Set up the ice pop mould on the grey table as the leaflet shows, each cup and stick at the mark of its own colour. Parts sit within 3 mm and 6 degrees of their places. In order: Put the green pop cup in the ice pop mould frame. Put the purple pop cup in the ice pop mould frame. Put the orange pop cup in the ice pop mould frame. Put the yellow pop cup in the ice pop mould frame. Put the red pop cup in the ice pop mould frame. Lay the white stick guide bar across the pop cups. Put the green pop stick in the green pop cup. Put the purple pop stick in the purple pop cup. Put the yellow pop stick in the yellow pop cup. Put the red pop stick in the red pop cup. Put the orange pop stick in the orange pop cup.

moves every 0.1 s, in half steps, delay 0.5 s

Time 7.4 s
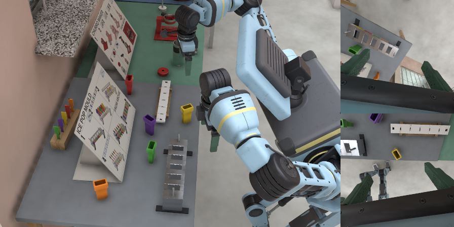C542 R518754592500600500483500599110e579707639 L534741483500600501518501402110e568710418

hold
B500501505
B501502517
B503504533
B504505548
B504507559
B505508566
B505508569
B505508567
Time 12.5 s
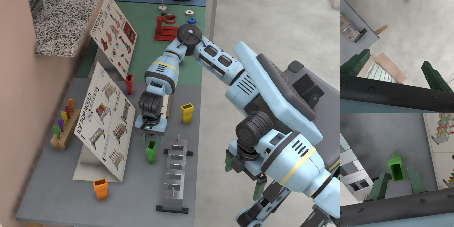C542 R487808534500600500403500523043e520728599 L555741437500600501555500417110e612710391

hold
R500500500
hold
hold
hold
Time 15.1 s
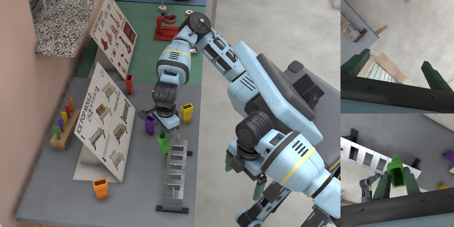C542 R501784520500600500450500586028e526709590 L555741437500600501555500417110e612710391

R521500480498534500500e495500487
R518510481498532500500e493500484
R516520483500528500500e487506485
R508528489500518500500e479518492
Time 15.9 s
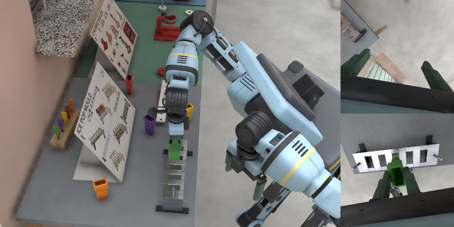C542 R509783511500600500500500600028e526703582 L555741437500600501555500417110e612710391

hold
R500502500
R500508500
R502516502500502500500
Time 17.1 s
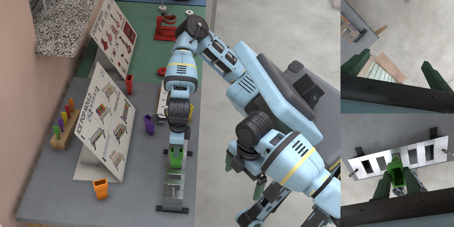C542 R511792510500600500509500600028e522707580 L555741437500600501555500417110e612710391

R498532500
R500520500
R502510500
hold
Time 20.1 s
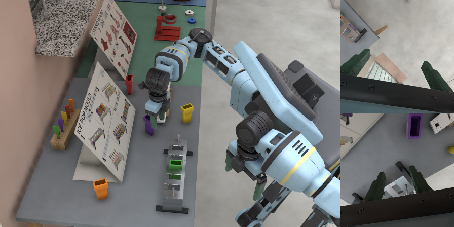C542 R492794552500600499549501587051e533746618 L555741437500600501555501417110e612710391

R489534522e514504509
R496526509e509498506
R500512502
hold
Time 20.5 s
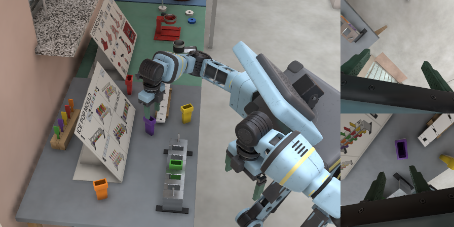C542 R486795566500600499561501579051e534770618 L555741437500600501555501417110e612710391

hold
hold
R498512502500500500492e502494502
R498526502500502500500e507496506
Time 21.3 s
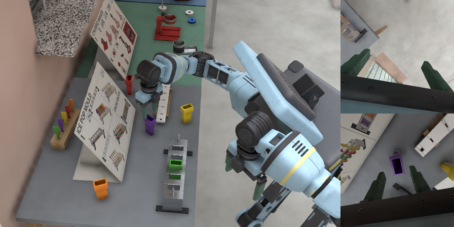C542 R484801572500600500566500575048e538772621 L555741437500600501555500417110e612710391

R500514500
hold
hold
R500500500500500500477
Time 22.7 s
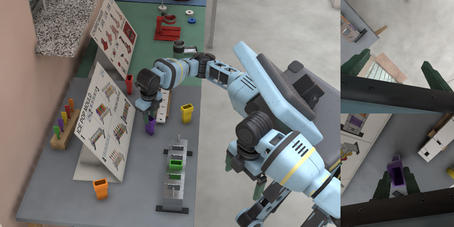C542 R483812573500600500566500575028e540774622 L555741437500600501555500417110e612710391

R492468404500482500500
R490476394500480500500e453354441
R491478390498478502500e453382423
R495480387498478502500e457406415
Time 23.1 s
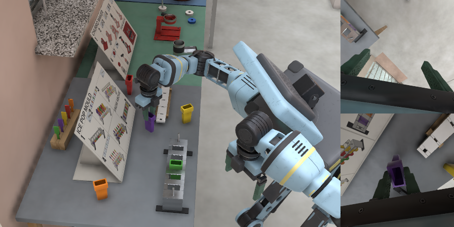C542 R483804570500600500566500576028e538769621 L555741437500600501555500417110e612710391

R503478388498478500500e459428412
R515478389498478500500e467442415
R529478392498478500500e474454421
R542478396498478502500
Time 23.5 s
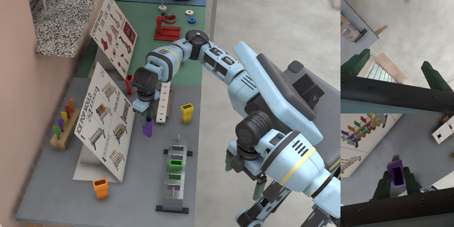C542 R481795552500600501556499583028e528740613 L555741437500600501555500417110e612710391

R551478402498478500500
R560478408500478500500
R564480409500478500500
R566482412498478500500e491484435
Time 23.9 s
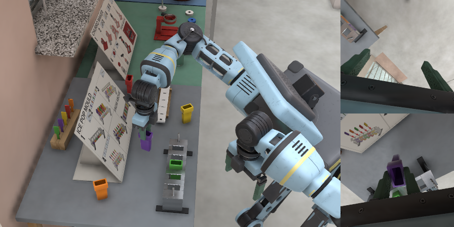C542 R482791528500600501541499591028e519722594 L555741437500600501555500417110e612710391

R562484417498480500500e481508443
R550498437500484500500e477520452
R536514454500490500500e477526463
R520526474e480530479
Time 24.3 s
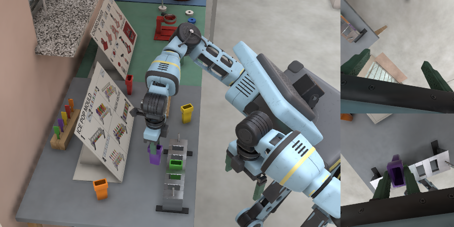C542 R493786506500600500526500597028e516714578 L555741437500600501555500417110e612710391

R506530489498498498500e486526491
R500520498
R500508502
hold
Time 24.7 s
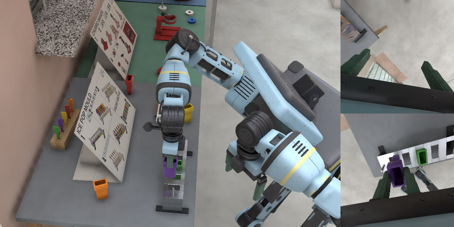C542 R506783489499600500511500599028e513713564 L555741437500600501555500417110e612710391

hold
R498510500
R498520500
R500526500
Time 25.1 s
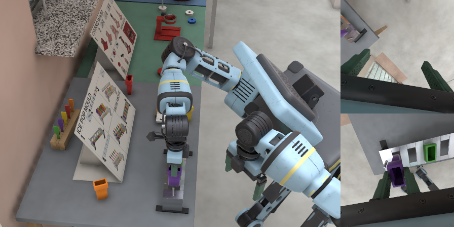C542 R509789485501600500509500600028e510718561 L555741437500600501555500417110e612710391

R500528500
R500538500
R500550500500500502500e487526493
R500556500e481544494
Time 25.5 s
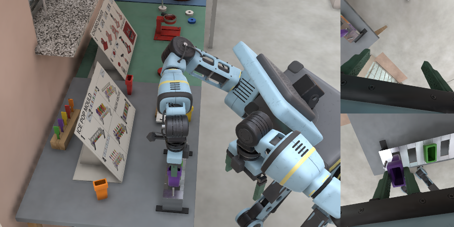C542 R509790486500600500509500600028e510718561 L555741437500600501555501417110e612710391

R498556500e482544496
R498542502
R500526502
R500512500
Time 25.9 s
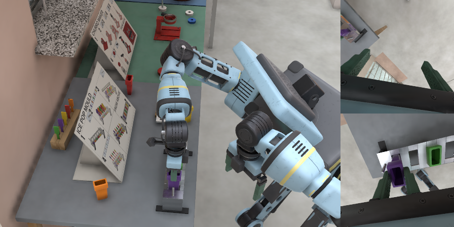C542 R509795486500600500509500600028e509720560 L555741437500600501555500417110e612710391

hold
hold
R500502500500500500510
R500502500500500500506
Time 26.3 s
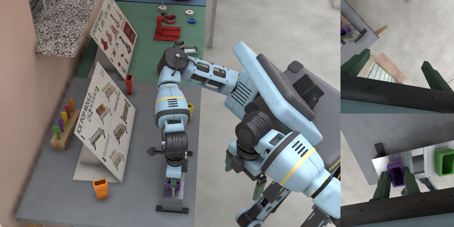C542 R509808486500600500509500600028e506728559 L555741437500600501555500417110e612710391

hold
hold
hold
hold
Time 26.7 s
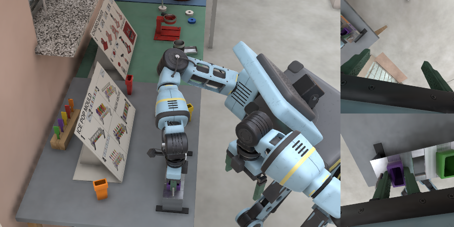C542 R509809486500600500509500600028e505729559 L555741437500600501555501417110e612710391

R500480500
R498458500
R488442499500498500500
R471438502500494502517
R444452503499490506500
R418474501498484508500e497508505
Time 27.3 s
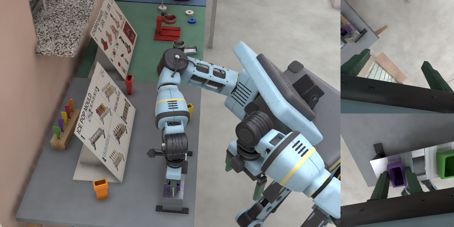C542 R509809486500600500509500600034e505729559 L555741437500600501555500417110e612710391

R400492501498480508500e492520500
R393498502498480508500e493518496
R391498504500480510500e494516491
R391498502499480512500e493516484
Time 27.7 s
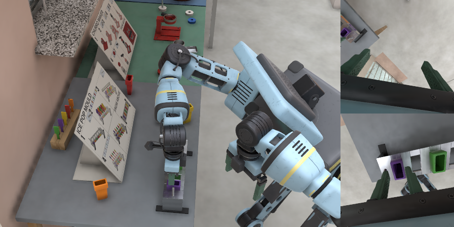C542 R506798486499600499507501600038e507724561 L555741437500600501555501417110e612710391

R391500502499480512500
R391498502498480512500
R393498502500480510500
R398500501500480510500
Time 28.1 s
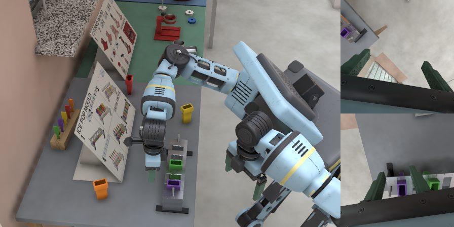C542 R485795486494600497494502600051e506727562 L555741437500600501555500417110e612710391

R418512499500484510500
R441524498500490508500
R467532499499494506500
R486530497
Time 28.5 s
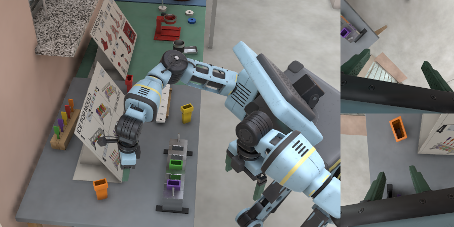C542 R462794487487599495478502598051e505731558 L555741437500600501555500417110e612710391

R496518499
R500506498
hold
hold
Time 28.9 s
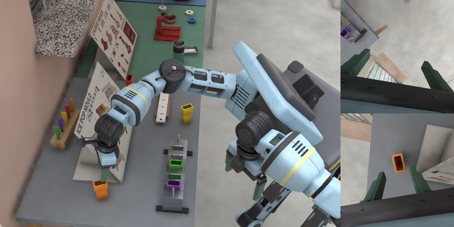C542 R444797487481598494467500594051e503736550 L555741437500600501555500417110e612710391

R500514502500500500492
R500528502
R500540502500502500500
R500542500500502500500
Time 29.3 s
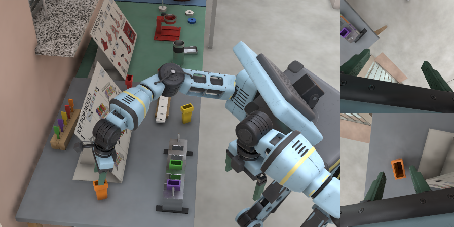C542 R442801487480598493466500594051e503738549 L555741437500600501555500417110e612710391

R502536502
R500526500
R500514500
hold
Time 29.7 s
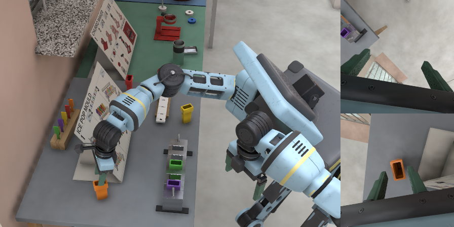C542 R442804487480598493466500594043e502739549 L555741437500600501555501417110e612710391

hold
R500500500500500500477
hold
hold
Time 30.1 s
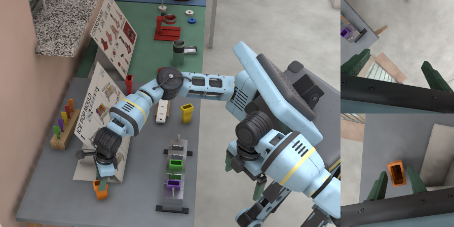C542 R442811487480598493467500594043e502742549 L555741437500600501555500417110e612710391

hold
hold
hold
R500478500
R506456501
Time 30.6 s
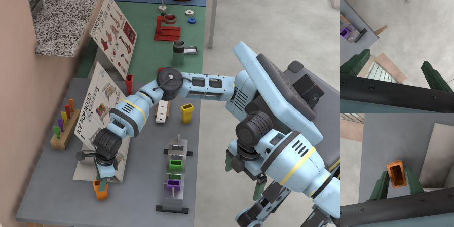C542 R442812487480598493467500594028e502742549 L555741437500600501555500417110e612710391

R524440503500504500500
R543436507500510500500
R571446513500514498500e510462549
R593462515500516498500
R603470516500518500500
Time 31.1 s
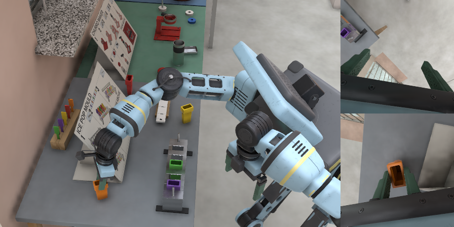C542 R442811487480598493467500594028e502742549 L555741437500600501555500417110e612710391

R605472516500520498500
R605472516500520498500
R607472518502520498500e515476534
R607472516500520498500
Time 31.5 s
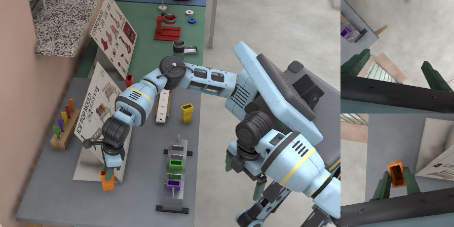C542 R452798488480598494473500596028e504733557 L555741437500600501555501417110e612710391

R605472516500520498500
R603474516500518498500
R597476514500518500500
R577492512500514500500
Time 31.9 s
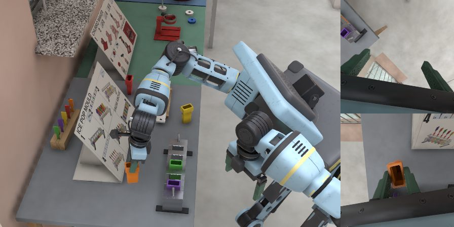C542 R474791492479598497486500599028e507726567 L555741437500600501555501417110e612710391

R554512507500510500500
R530526502500506498500e493508492
R512530501
R502522500
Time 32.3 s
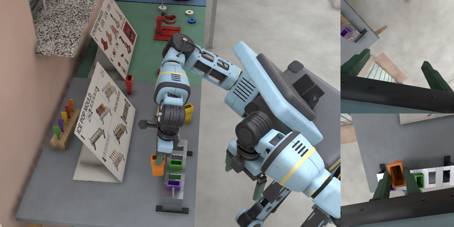C542 R497785496479598500501500600028e511720572 L555741437500600501555501417110e612710391

hold
hold
hold
R500508498
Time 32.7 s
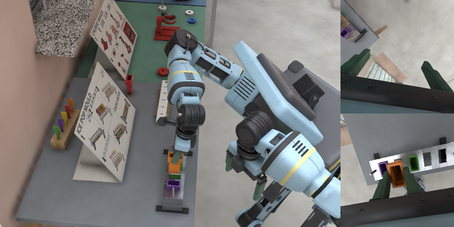C542 R509786498479598502509500600028e512718572 L555741437500600501555501417110e612710391

R500518498
R500524498
R500528500
R498540500
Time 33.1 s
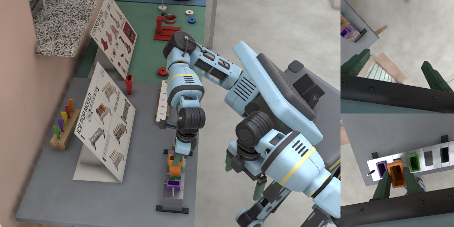C542 R510789498479598502509500600028e511719572 L555741437500600501555500417110e612710391

R498552500
R500556500
R500552500
R500538500e489524492
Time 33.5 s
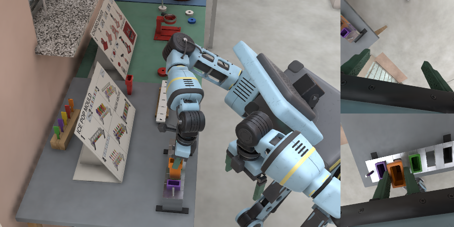C542 R510793497479598502509500600028e511720571 L555741437500600501555500417110e612710391

R500524500e493518496
R500512500
hold
hold
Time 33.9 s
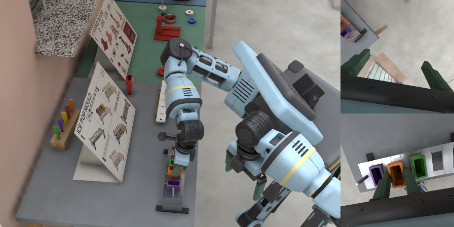C542 R510804497479598502509500600028e509723568 L555741437500600501555500417110e612710391

R500500500500500500510
R500500500500500500506
hold
hold
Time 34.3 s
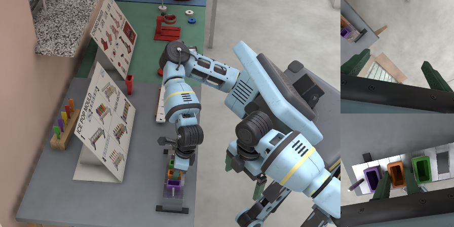C542 R510809497480598502509500600028e507727567 L555741437500600501555500417110e612710391

hold
hold
R500482500
R500462502
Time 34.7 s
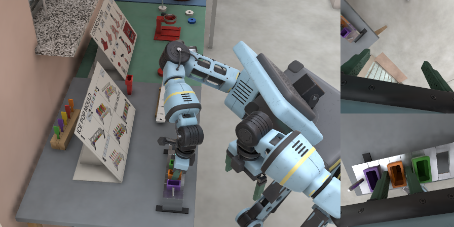C542 R510809497480598502509500600034e507727567 L555741437500600501555501417110e612710391

R500444510500498500500
R501438525500496498517
R500452549503492496500
R497474573503488495500e522518588
R497490591503484495500e527542606
R497498602504484493500e536556612
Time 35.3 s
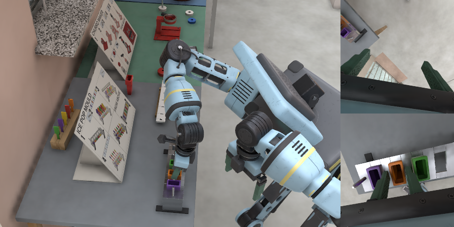C542 R510806497479598502509500600034e508725568 L555741437500600501555500417110e612710391

R499500604504484493500
R499502604504482493500
R502502605504482493500
R507502604504482493500
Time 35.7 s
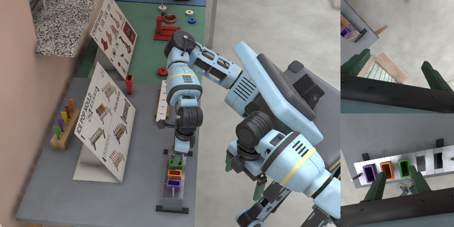C542 R509795507481598501503499600051e513724582 L555741437500600501555501417110e612710391

R513500603504482493500
R517500602504484493500
R524502601502484492500e579606541
R528502602501482494500e589584535
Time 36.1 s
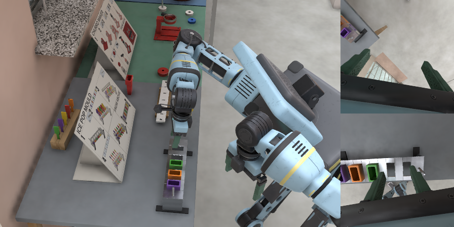C542 R509794530486599501490498599051e522738606 L555741437500600501555501417110e612710391

R530502598503484495500e593548536
R531500594504484493500e595514536
R532498593504484493500e597494533
R530500592501484494500e602490528
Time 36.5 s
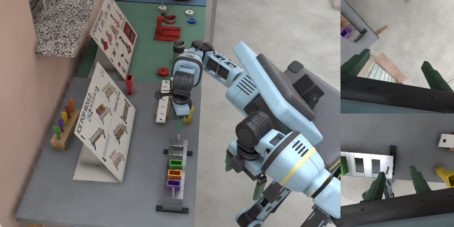C542 R511794552491600500476498597051e538762622 L555741437500600501555501417110e612710391

R525512577501488496500e592486519
R519526557501492496500e577480514
R509530533502494498500e553472509
R503530513e535472507
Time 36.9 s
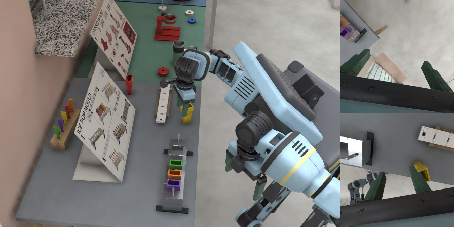C542 R517794573496600499464499593051e558775630 L555741437500600501555501417110e612710391

R502520502e518480504
hold
hold
hold
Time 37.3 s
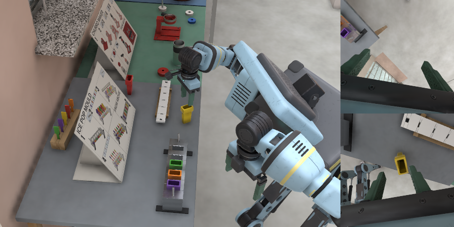C542 R523797589499600499455500589051e578772635 L555741437500600501555501417110e612710391

R498512502500500500492
R498526502
R500536502500502498500
R500538500
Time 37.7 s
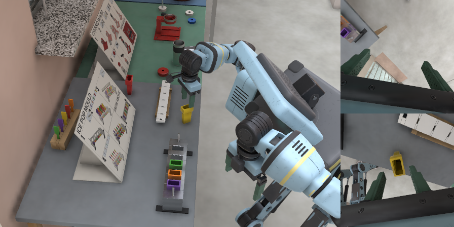C542 R524801591499600500454500589051e583768636 L555741437500600501555500417110e612709391

R500532500
R500522500
R500512500
hold
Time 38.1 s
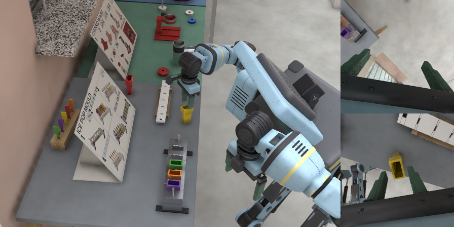C542 R523804591500600500454500589043e583768636 L555741437500600501555500417110e612710391

hold
R500500500500500500477
hold
hold
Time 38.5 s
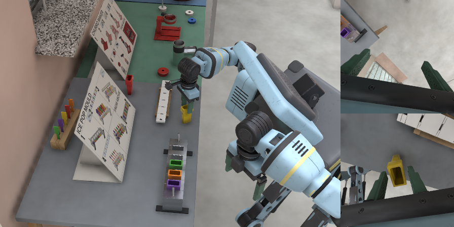C542 R523811591500600500455500589043e585769635 L555741437500600501555501417110e612710391

hold
hold
hold
R500484500
